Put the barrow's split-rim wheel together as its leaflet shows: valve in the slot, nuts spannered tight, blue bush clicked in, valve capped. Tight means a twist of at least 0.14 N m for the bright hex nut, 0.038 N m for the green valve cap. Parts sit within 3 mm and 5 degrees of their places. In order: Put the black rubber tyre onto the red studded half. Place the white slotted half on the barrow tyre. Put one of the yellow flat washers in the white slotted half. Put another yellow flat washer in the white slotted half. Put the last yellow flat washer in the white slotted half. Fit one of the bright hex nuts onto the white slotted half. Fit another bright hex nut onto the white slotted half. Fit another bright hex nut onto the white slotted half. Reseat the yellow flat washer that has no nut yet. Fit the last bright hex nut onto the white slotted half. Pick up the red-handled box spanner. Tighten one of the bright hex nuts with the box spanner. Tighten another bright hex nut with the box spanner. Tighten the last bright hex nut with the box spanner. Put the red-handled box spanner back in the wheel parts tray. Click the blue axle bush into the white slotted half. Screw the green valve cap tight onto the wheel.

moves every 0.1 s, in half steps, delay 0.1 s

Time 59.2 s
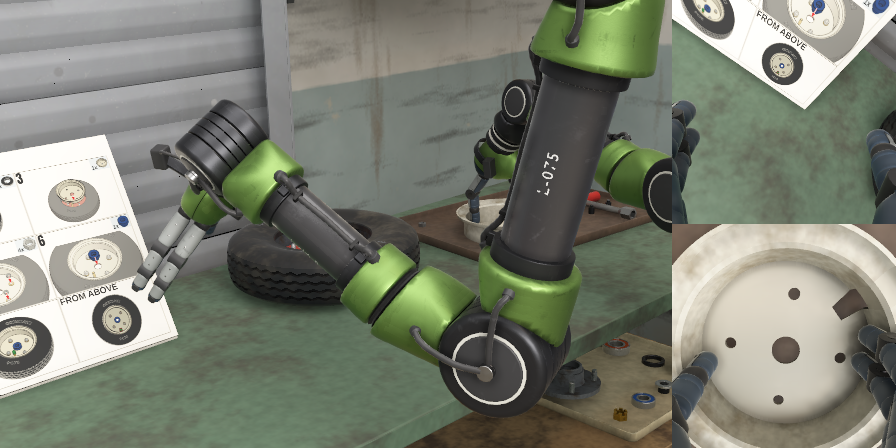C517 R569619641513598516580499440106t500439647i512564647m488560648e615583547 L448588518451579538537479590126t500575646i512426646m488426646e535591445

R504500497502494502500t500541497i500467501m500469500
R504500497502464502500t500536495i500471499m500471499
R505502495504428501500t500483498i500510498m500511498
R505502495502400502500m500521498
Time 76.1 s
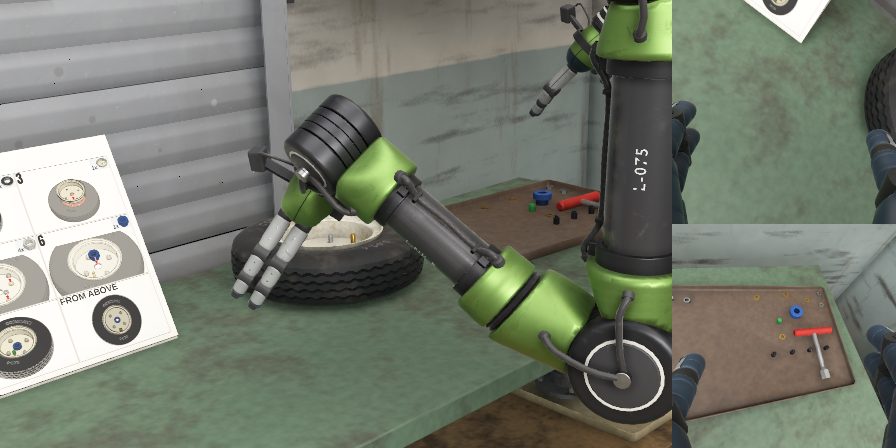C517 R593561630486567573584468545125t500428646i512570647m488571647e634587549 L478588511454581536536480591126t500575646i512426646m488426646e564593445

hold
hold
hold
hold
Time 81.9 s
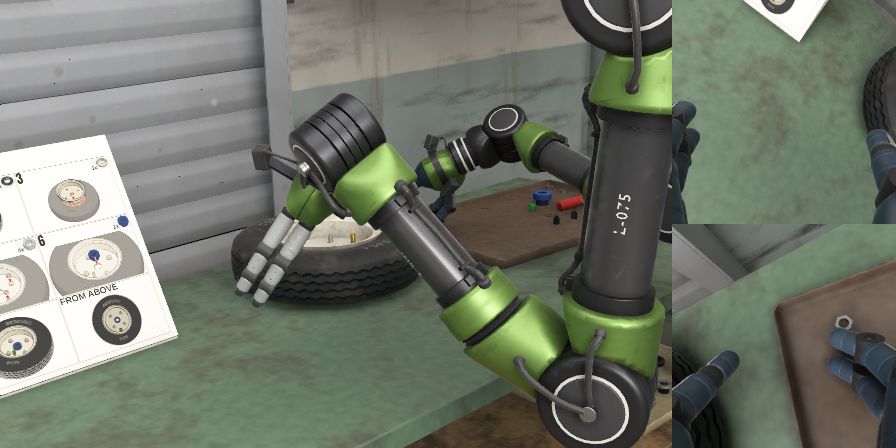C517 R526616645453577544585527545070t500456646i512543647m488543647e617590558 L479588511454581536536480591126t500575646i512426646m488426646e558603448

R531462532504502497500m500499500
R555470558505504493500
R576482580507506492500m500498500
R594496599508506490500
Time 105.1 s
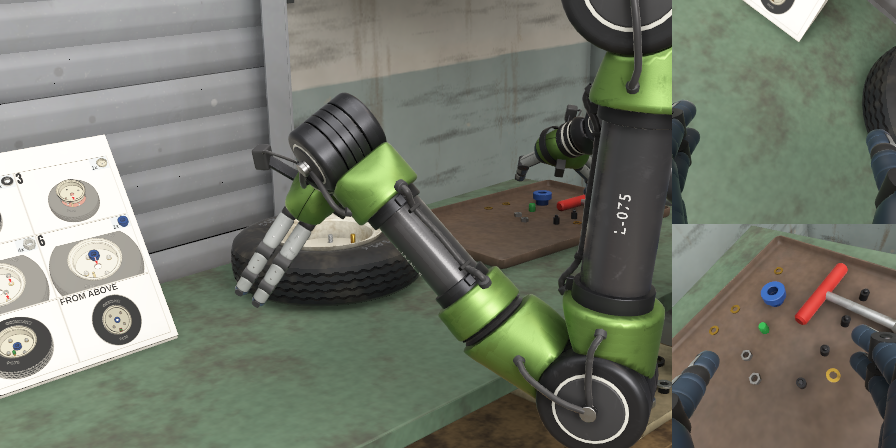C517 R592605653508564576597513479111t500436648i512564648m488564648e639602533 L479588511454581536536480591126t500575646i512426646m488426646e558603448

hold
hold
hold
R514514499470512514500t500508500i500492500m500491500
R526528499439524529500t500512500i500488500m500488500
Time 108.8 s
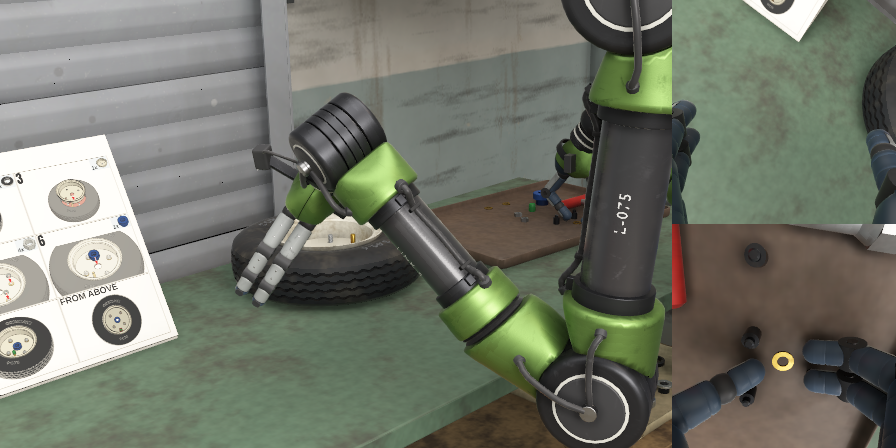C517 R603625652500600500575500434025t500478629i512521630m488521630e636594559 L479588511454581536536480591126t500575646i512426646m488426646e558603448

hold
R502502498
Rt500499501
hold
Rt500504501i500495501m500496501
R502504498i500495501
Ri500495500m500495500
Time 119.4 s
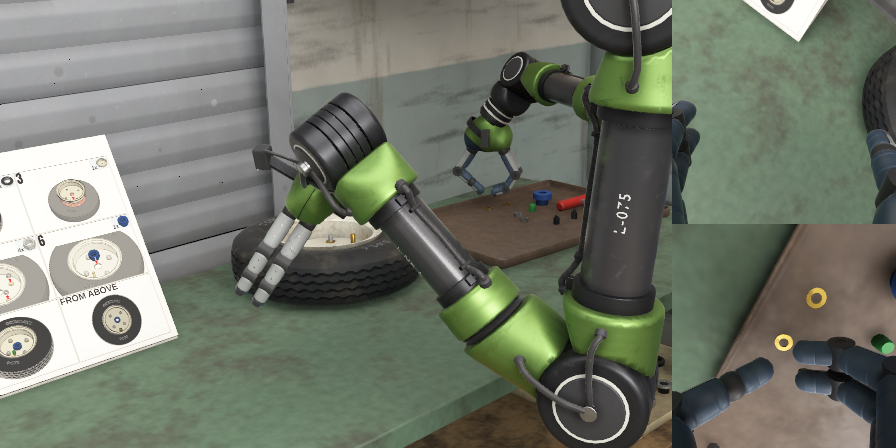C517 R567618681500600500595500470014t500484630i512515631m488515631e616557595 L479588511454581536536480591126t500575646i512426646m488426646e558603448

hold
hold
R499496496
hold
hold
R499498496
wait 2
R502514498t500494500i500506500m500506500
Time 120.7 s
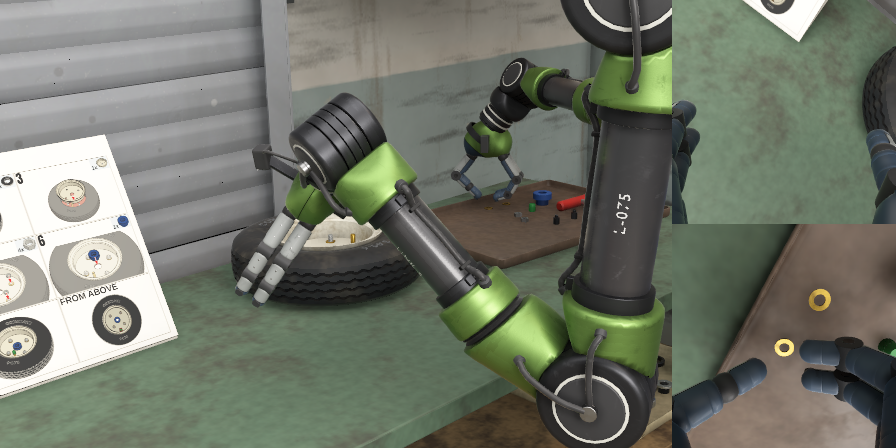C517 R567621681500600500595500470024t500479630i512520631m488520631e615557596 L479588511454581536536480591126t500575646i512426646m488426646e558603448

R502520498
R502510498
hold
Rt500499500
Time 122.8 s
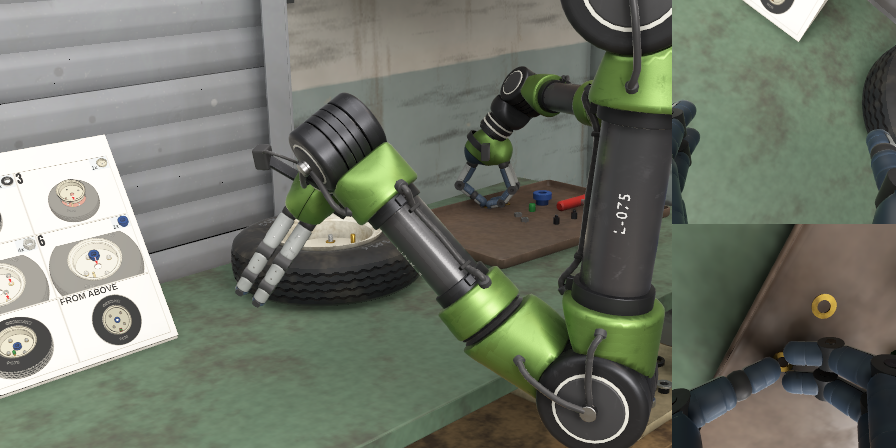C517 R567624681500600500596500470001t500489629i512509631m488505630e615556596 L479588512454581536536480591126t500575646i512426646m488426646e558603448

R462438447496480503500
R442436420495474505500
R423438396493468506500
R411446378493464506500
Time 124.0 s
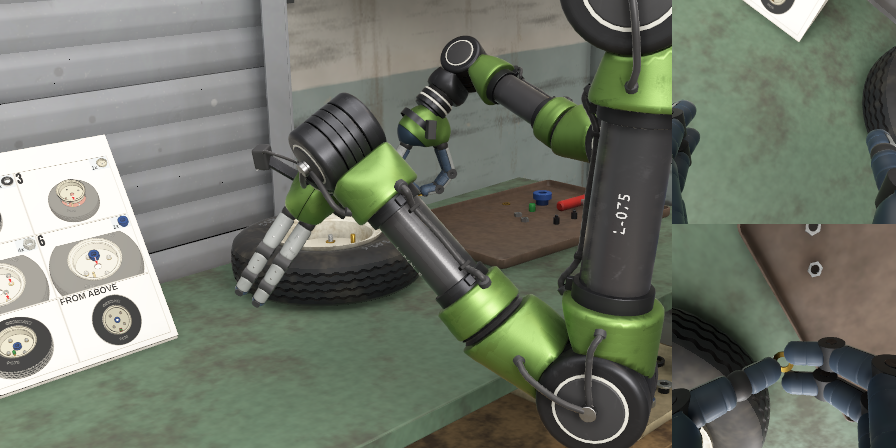C517 R529604631492599490597510523001t500489629i512509631m488505630e603572576 L479588511454581536536480591126t500575646i512426646m488426646e558603448

R396490362494460511500
R398494362495460513500
R398498362495460513500
R400504365497462513500
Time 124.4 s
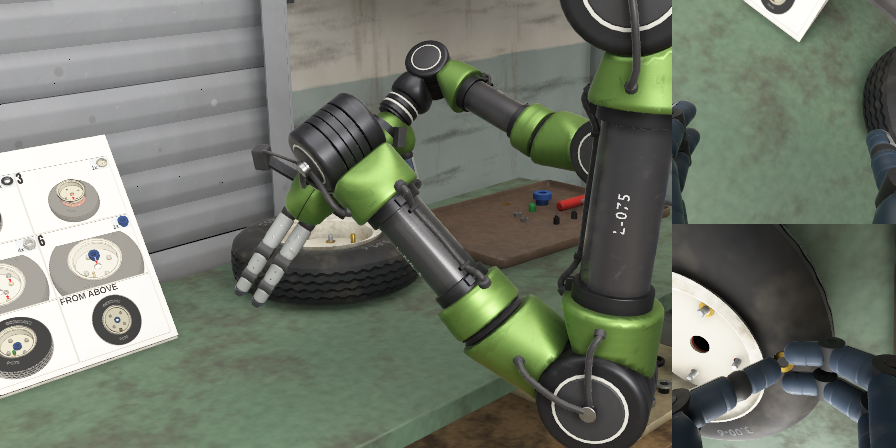C517 R512603609489598486588516544001t500489629i512509631m488505630e595573568 L479588511454581536536480591126t500575646i512426646m488426646e558603448

R403510369497462513500
R415518385498466511500
R437528411498474509500i500498499m500501501
R459528441497484507500
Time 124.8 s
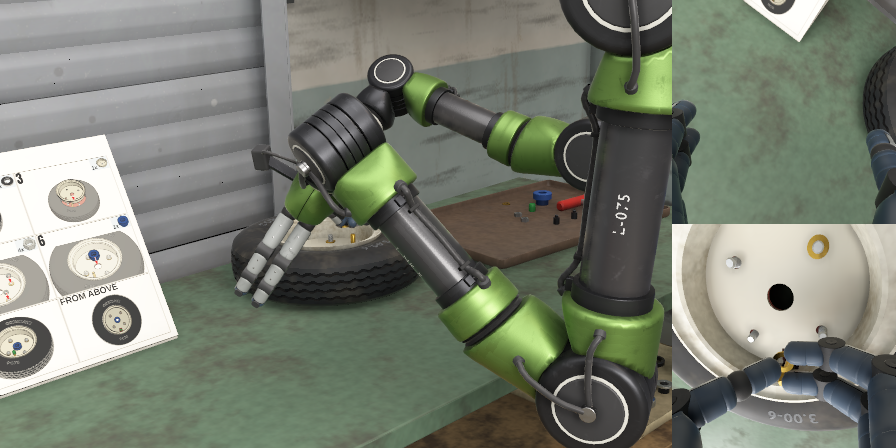C517 R496605589487597482577522560001t500489629i512509631m488505630e588571561 L479588511454581536536480591126t500575646i512426646m488426646e558603448

R481520469499492504500
hold
hold
hold
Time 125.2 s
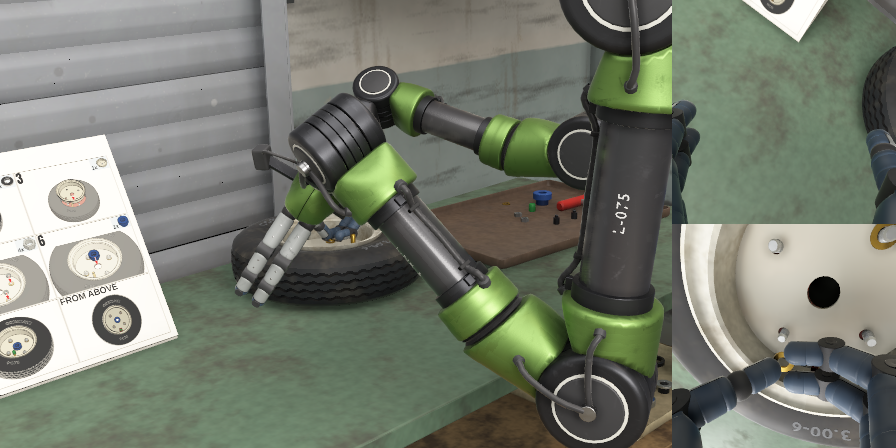C517 R492607584486597480573524565001t500489629i512509631m488507631e585570559 L479589512454581536536480591126t500575646i512426646m488426646e558603448

hold
R495512497
R489522496
R487528497
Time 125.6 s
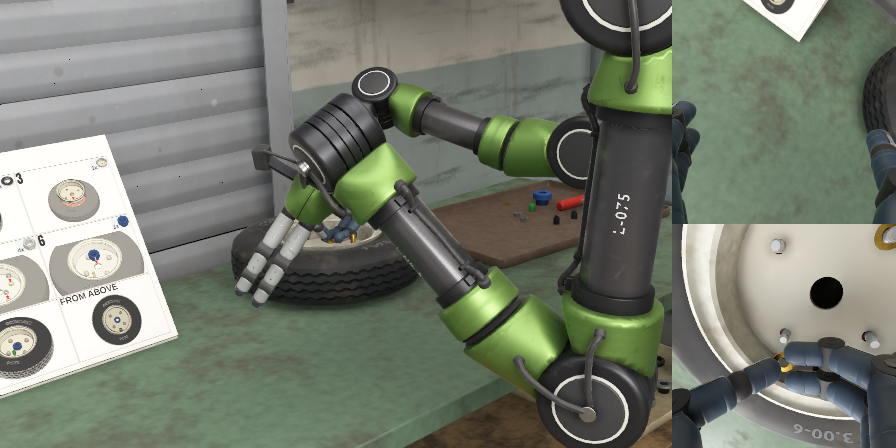C517 R492608584486597480572524565002t500489629i512509631m488507631e585570559 L479588511454581536536480591126t500575646i512426646m488426646e558603448

R494526499i500499500m500498499
R498518502
R501512504
R502506502
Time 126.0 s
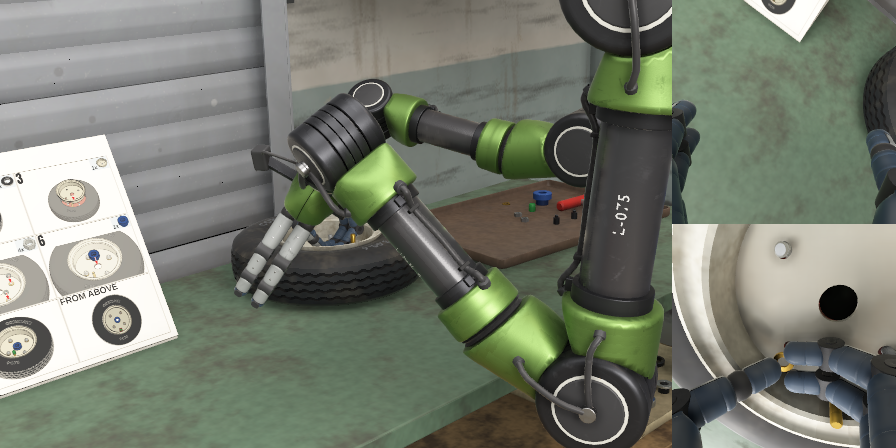C517 R490612584486597480573524564001t500489629i512509631m488507631e584569559 L478588511454581536536480591126t500575646i512426646m488426646e558603448

R502502500500500502500
R504502497
R505500497
R506500499m500499500
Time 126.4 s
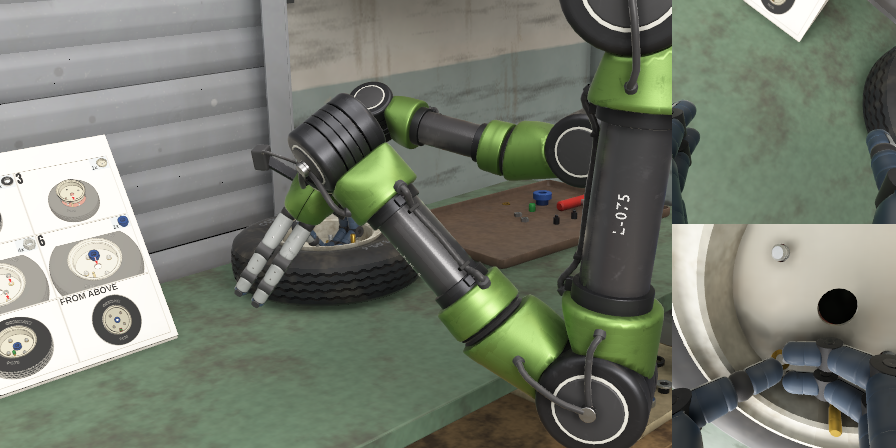C517 R490613584485597480573524564000t500491628i512508631m488506630e584569559 L479588511454581536536480591126t500575646i512426646m488426646e558603448

R506500501
R504502499
hold
R502502498
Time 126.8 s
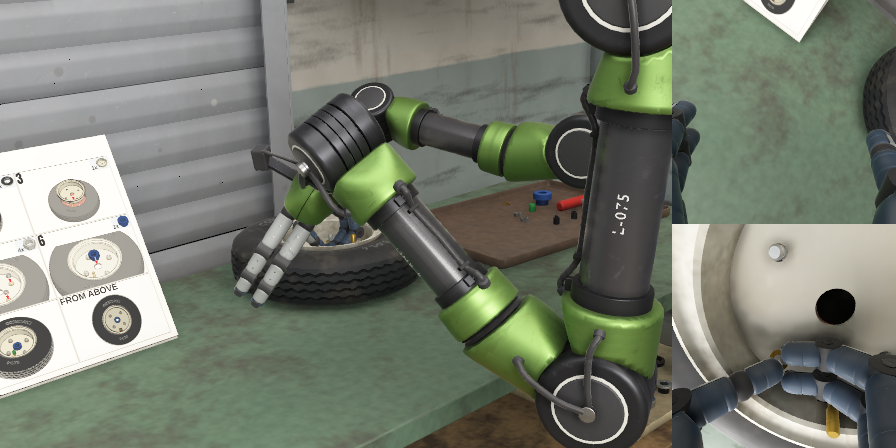C517 R490613584485597480573524564000t500491628i512507630m488505630e584569559 L478588511454581536536480591126t500575646i512426646m488426646e558603448

hold
hold
Rt500500501
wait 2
Ri500501500m500501500
Rt500497501i500503500m500504500
Rt500494501i500506500m500508500
Rt500493501i500507500m500509500
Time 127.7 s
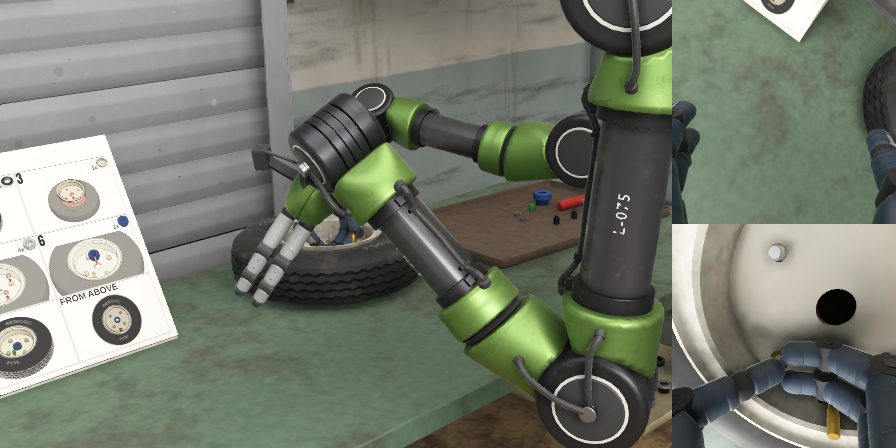C517 R490613584485597480573525564000t500492628i512508630m488506630e584569559 L479588511454581536536480591126t500575646i512426646m488426646e558603448

Rt500492501
Rt500493502
Rt500493502
hold
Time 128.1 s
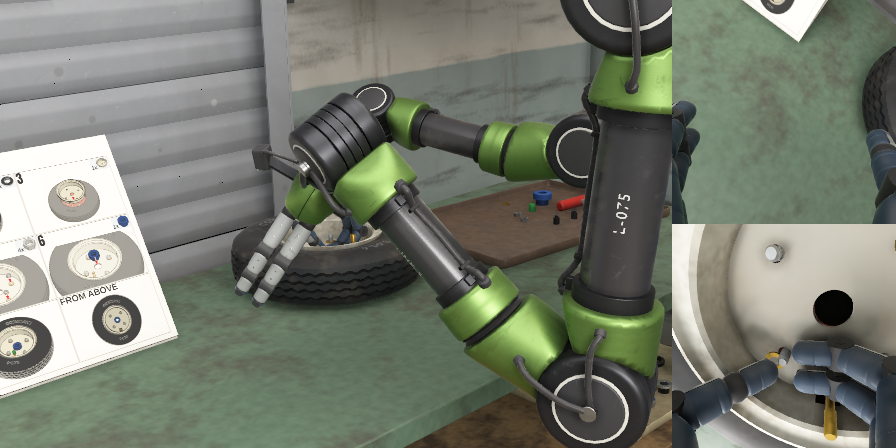C517 R490613584484597480573525564010t500487628i512514630m488514630e584569559 L479588512454581536536480591126t500575646i512426646m488426646e558603448

Rt500494503
hold
R501494496
R501480496t500496503
R504462501502502498500
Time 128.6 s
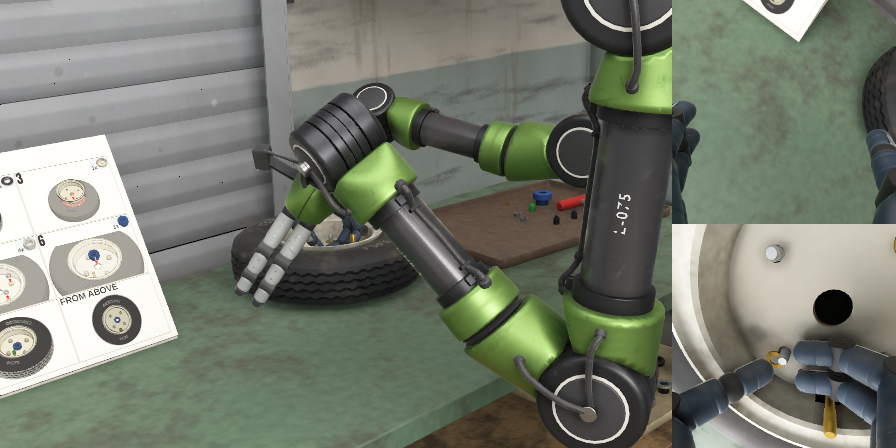C517 R490613584484597480573525564014t500484629i512515630m488515630e584569559 L479588511454581536536480591126t500575646i512426646m488426646e558603448

R515444513501508496500
R537442541501518494500t500500501
R567450574500532490500t500503498
R591466604500542488500t500504498
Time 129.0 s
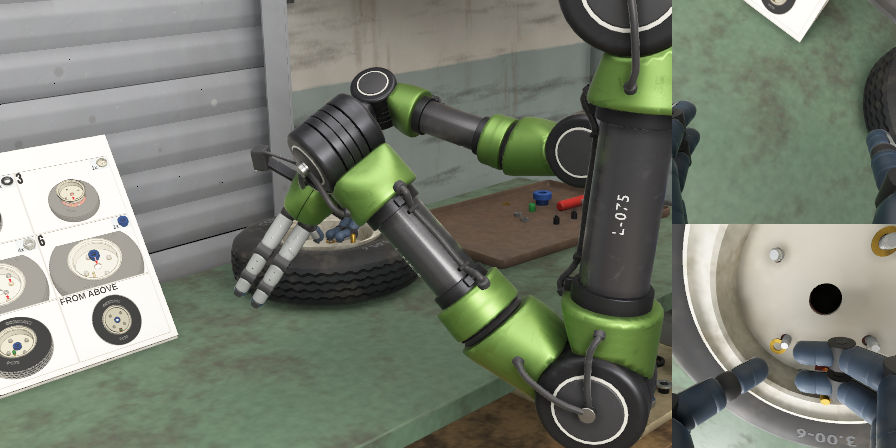C517 R492606586485597481575523562017t500481631i512515630m488515630e585569560 L478588511454581536536480591126t500575646i512426646m488426646e558603448

R605482621500548488500
R610496628501550485500
R612504628501552485500
R612510628501552485500
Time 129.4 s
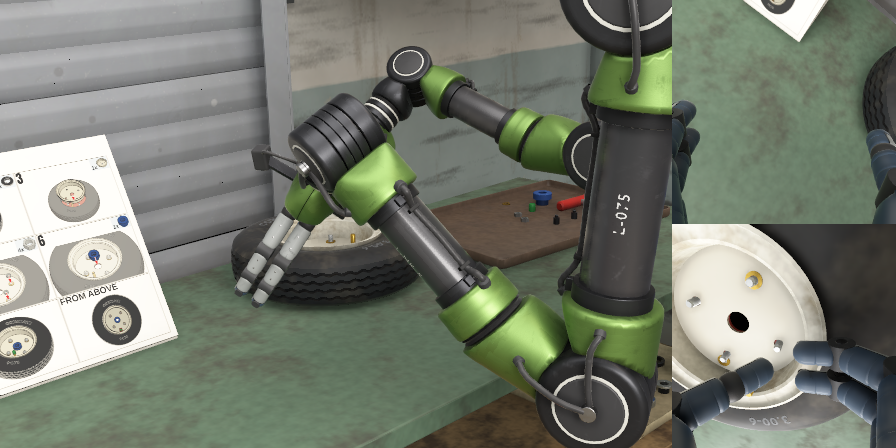C517 R507602604487598484589518541013t500484630i512515630m488515630e593573565 L479588511454581536536480591126t500575646i512426646m488426646e558603448

R612516628501552487500
R612518628504552489500
R612522628504552489500
R612522628504552489500
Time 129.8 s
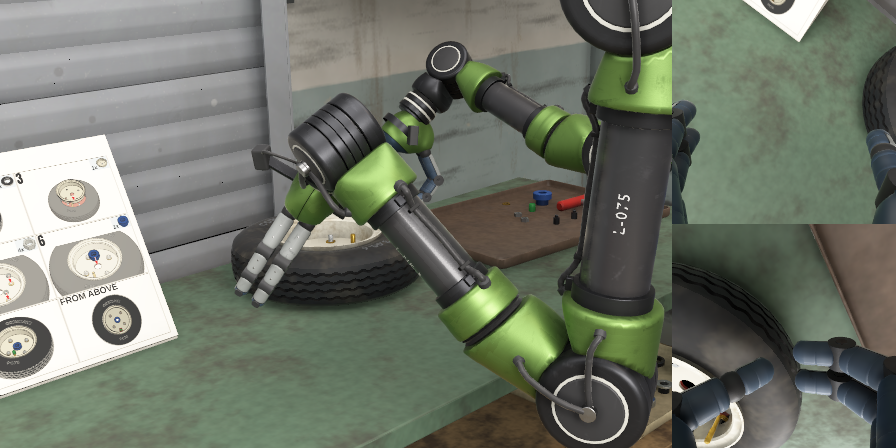C517 R524605625491599487598511514013t500484630i512515630m488515630e601575571 L479588511454581536536480591126t500575646i512426646m488426646e558603448

R612524628504552489500
R612526628506552489500
R610528628506552489500
R610528628506552491500
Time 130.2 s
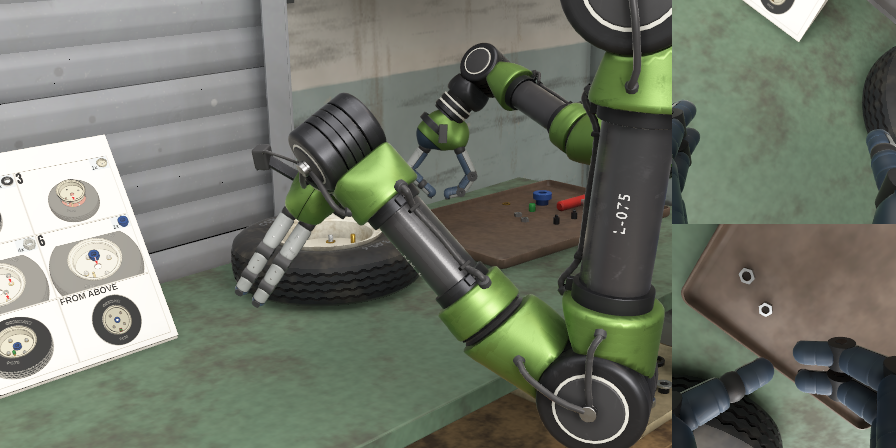C517 R542609645493599491599505485013t500484630i512515630m488515630e609575577 L479588511454581536536480591126t500575646i512426646m488426646e558603448

R610528628506552491500
R610528626507552492500
R610528626509552492500
R604528617509550492500
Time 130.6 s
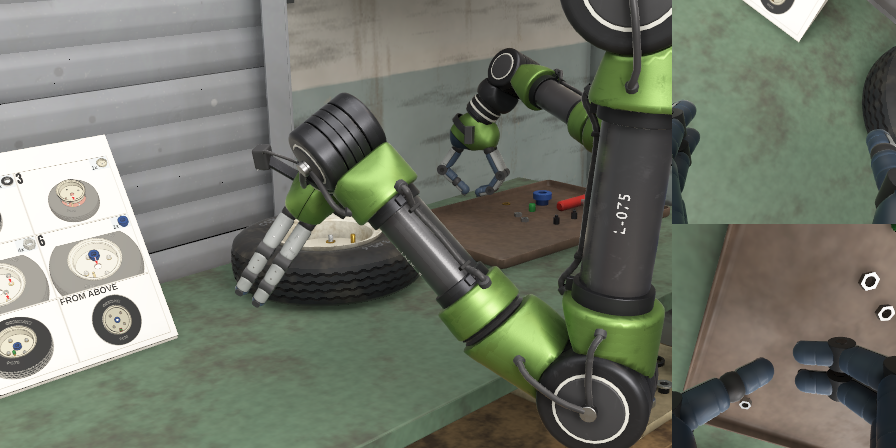C517 R559614666497600495591501458013t500484630i512515630m488515630e614570584 L479588511454581536536480591126t500575646i512426646m488426646e558603448

R591524606509544494500
R569518577507534496500
R542508544
R518502519
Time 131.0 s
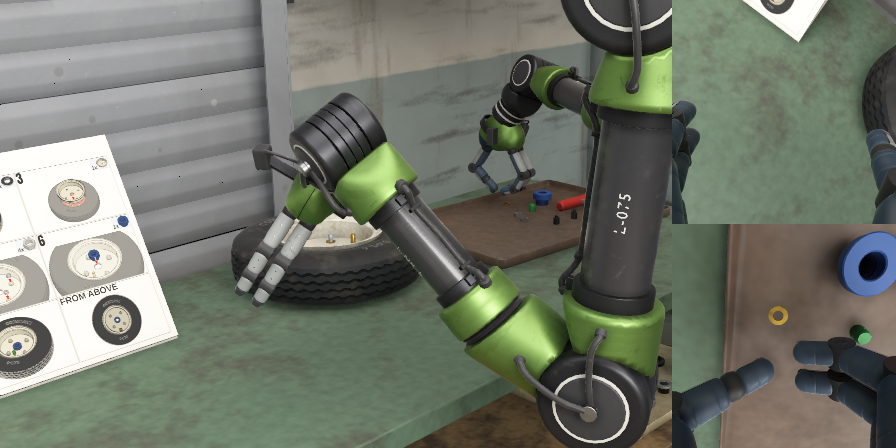C517 R575618684499600499577500437013t500484630i512515630m488515630e619563592 L479588512454581536536480591126t500575646i512426646m488426646e558603448

hold
hold
hold
R500510500500512498500t500496500i500504500m500504500
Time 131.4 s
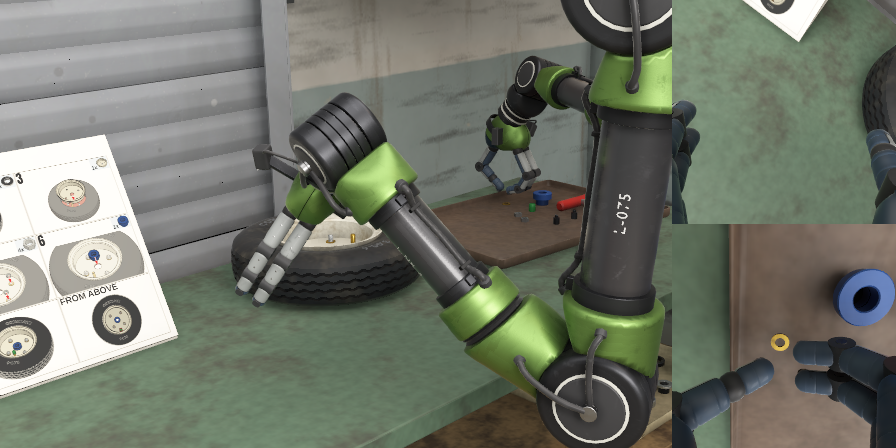C517 R577619687499600500575501434013t500484630i512515630m488515630e619562593 L479588511454581536536480591126t500575646i512426646m488426646e558603448

R501522504500520498500t500494500i500506500m500506500
R501530504500520498500t500494500m500506500
R500532502500514500500
R502526498
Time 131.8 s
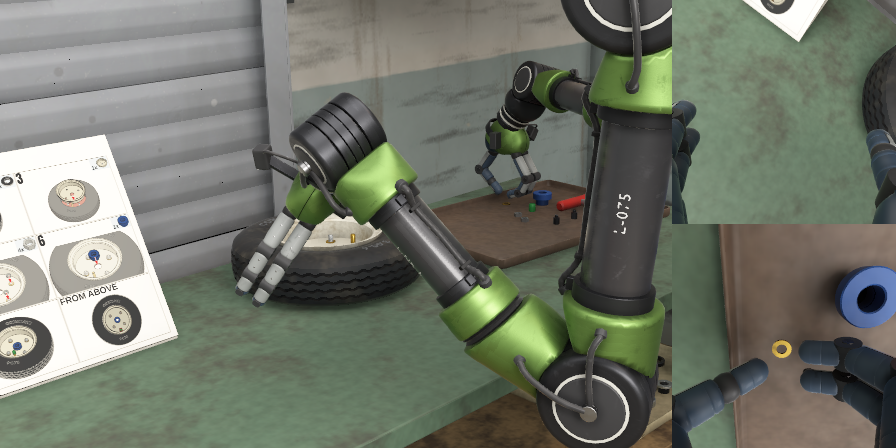C517 R577622688500600500570500428023t500480630i512519630m488519630e619561594 L479588512454581536536480591126t500575646i512426646m488426646e558603448

R502520498
hold
R502506498
hold
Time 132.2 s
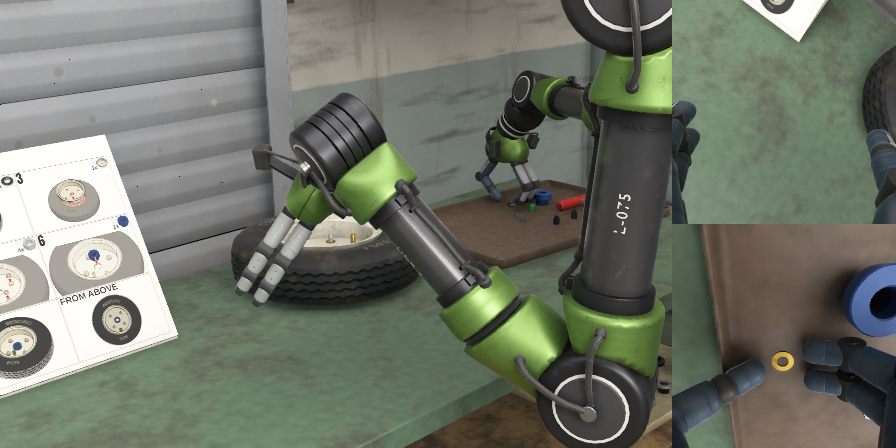C517 R577625688500600500567500426025t500479629i512521630m488521630e618561594 L479588511454581536536480591126t500575646i512426646m488426646e558603448

hold
Rt500498501
hold
Rt500503501i500495500m500495500
Rt500504501
hold
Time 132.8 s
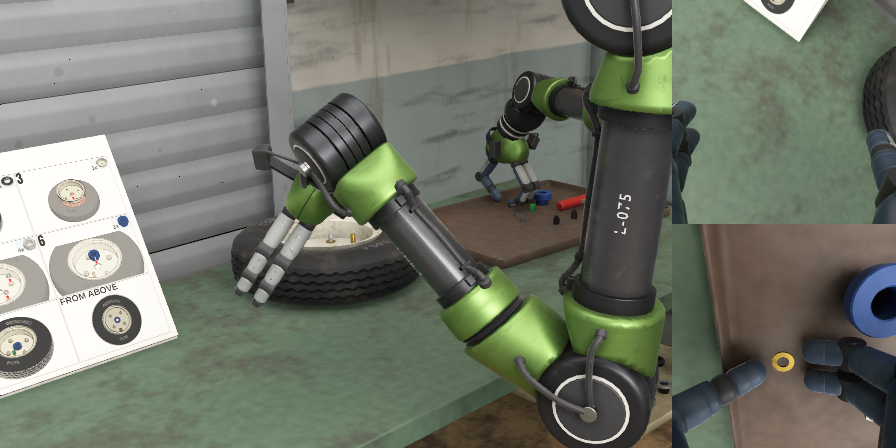C517 R577625688500600500567501426024t500479629i512520630m488520630e618561594 L479588511454581536536480591126t500575646i512426646m488426646e558603448

Rt500504501i500495500m500495500
Rt500504501i500495500m500495500
Rt500504501i500495500m500495500
Rt500504501i500495500m500495500
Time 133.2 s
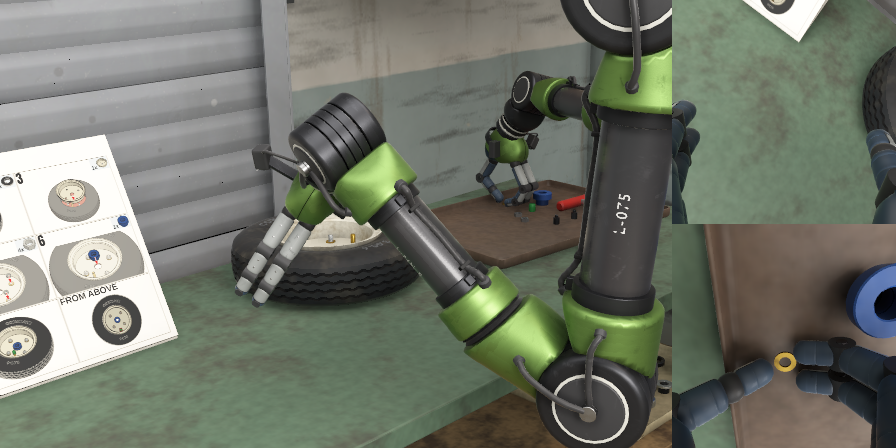C517 R577625688500600500567500426012t500485629i512514630m488514631e618561594 L479588511454581536536480591126t500575646i512426646m488426646e558603448

Rt500504501i500495500m500495500
Rt500504501i500495500m500495500
Rt500504501i500495500m500495500
Rt500499501i500499500m500499500
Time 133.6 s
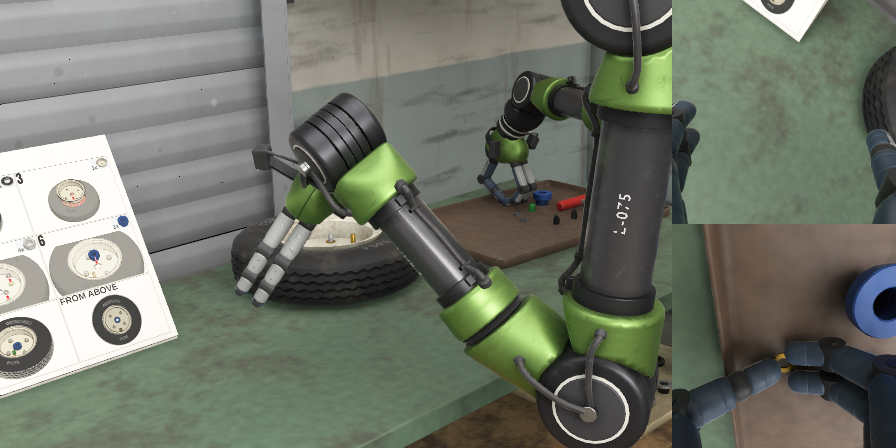C517 R577625688500600500567500426002t500490629i512509631m488509631e618561594 L479588511454581536536480591126t500575646i512426646m488426646e558603448

Rt500500499i500500499
R501500494m500499498
R501490496
R498474492500496500500t500501500
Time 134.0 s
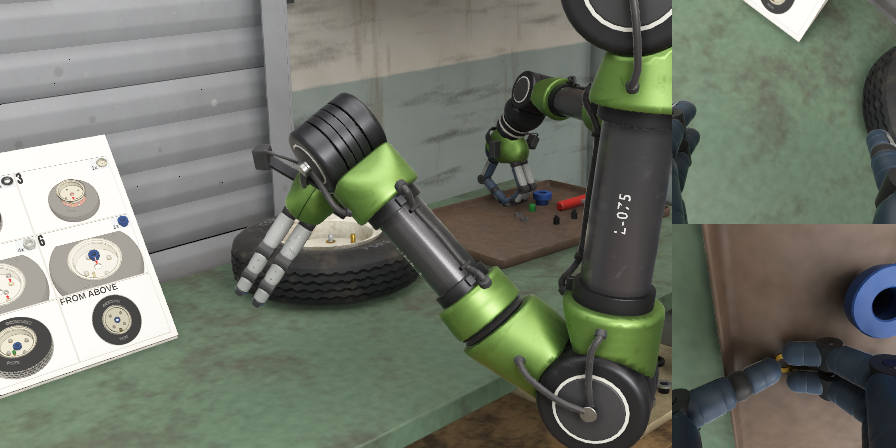C517 R577625688500600500567500426002t500489629i512508630m488509631e618561594 L479588511454581536536480591126t500575646i512426646m488426646e558603448

R491458486500490502500
R471444467500480502500
R446436446499466504500
R418434421499454506500m500499500
